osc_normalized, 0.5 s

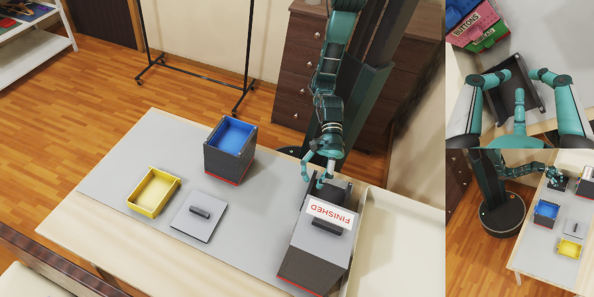R 401 352 97, 47 33 -82, -29 -82 -50, 37, tips 0 -27 152, 23 13 152, -23 13 153. Base. Camera 947 693 900, -33 -57 -76, -87 49 1

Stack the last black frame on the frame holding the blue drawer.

[0.004, -0.006, -0.076, 0.000, 0.000, 0.000, 0.50, 0.000, 0.000, 0.000, 0.000, 0.000, 0.000, 0.000, 0.000, 0.000, 0.000, 0.000, 0.000]
